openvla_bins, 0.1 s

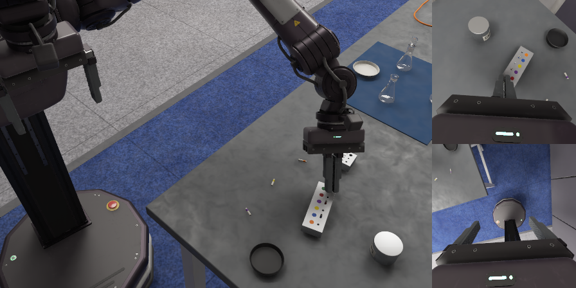R -238 -53 632, 0 69 72, -81 42 -40, 110. L 236 86 854, 3 98 20, -100 3 -4, 3. Camera 715, 0 -69 -72

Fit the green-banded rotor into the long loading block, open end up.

128 128 128 128 128 128 255 128 128 128 128 128 128 32
